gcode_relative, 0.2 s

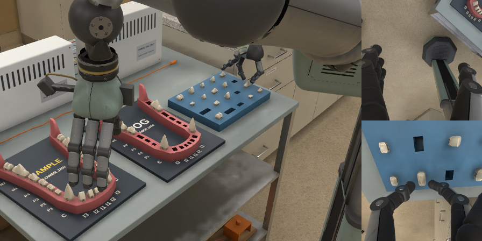R 201 -688 69, 0 0 -100, 86 -51 0, 22, tips 0 -20 145, 23 102 129, 0 19 147, -23 102 129. L 424 316 403, 0 0 -100, 0 -100 0, 126, tips 0 76 145, 23 -74 147, 0 -74 147, -23 -74 147. Base. Camera 203 929 882, 13 -83 -54, -98 -18 5

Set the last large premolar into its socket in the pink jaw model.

T1 G91 G1 X0.9 Y-0.8 Z-14.4 A-0.1 B0.1 C0.3 S19.5
T1 M100 (middle) 0.0 -2.1 0.0
